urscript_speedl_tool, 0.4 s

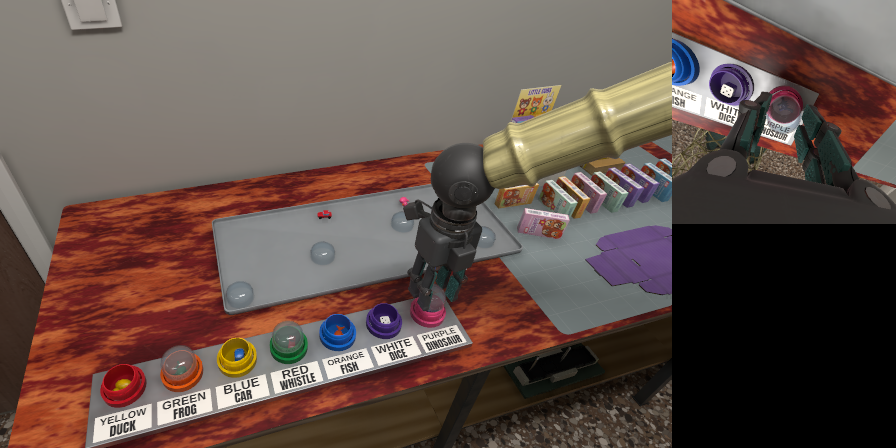R 185 566 486, 1 100 0, 92 -1 39, 42. Camera 647, 2 66 75, 100 -3 0

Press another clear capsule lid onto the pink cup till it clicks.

speedl(in_tool([0.001, -0.001, 0.058, 0.00, 0.00, 0.00]), a=5)
rq_move(173)
